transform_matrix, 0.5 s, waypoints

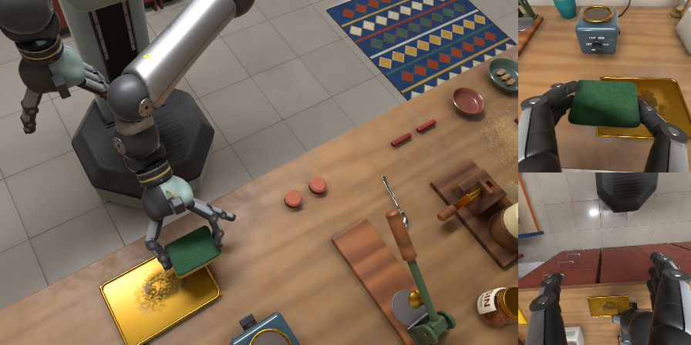R 429 -227 213, 0 0 -100, 0 100 0, 126, tips 0 -75 145, 23 74 147, 0 74 147, -23 74 147. L 723 -147 79, 76 3 -65, -1 -100 -7, 85, tips 0 54 145, 23 -45 147, 0 -49 147, -23 -98 133. Camera 943 -241 849, -34 34 -88, 53 84 12
right matrix: -1.000 0.000 -0.002 0.429 0.000 1.000 0.002 -0.227 0.002 0.002 -1.000 0.213; gripper: 0.126; thumb: 0.000 -0.075 0.145; index: 0.023 0.074 0.147; middle: 0.000 0.074 0.147; ring: -0.023 0.074 0.147
left matrix: 0.647 -0.014 0.762 0.723 -0.059 -0.998 0.032 -0.147 0.760 -0.066 -0.646 0.079; gripper: 0.085; thumb: 0.000 0.054 0.145; index: 0.023 -0.045 0.147; middle: 0.000 -0.049 0.147; ring: -0.023 -0.098 0.133

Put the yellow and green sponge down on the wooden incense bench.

right matrix: -1.000 0.001 -0.002 0.429 0.001 1.000 0.002 -0.227 0.002 0.002 -1.000 0.213
left matrix: 0.627 0.317 0.711 0.725 0.154 -0.946 0.285 -0.044 0.763 -0.069 -0.642 0.066; gripper: 0.070; thumb: 0.000 0.051 0.145; middle: 0.000 -0.045 0.147; ring: -0.023 -0.100 0.131
